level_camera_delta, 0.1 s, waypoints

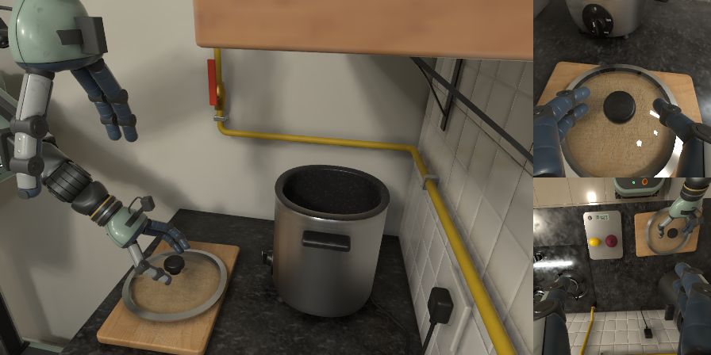R -194 146 354, 0 100 0, 20 0 98, 126, tips 0 -75 146, 12 74 147, -12 74 147. L -183 473 568, 72 69 -6, -9 0 -100, 80, tips 0 48 145, 12 -47 146, -12 -51 146. Camera 552, 1 44 90, 100 -2 0

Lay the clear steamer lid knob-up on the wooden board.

R500500500 L481425500502500518499t500502500i500499501m500503501
